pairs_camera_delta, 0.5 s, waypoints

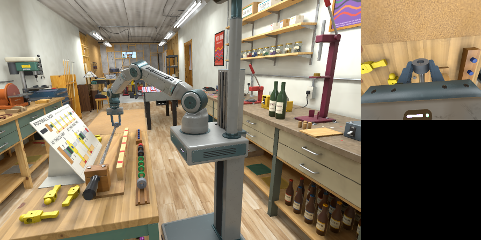R -463 30 1472, 2 97 24, 98 -7 19, 37. Base. Camera 457, -3 -97 -25

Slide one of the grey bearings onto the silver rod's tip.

position x=+4 y=+4 z=-18 rotation rx=+0.0 ry=+0.0 rz=-0.1 grip=-10
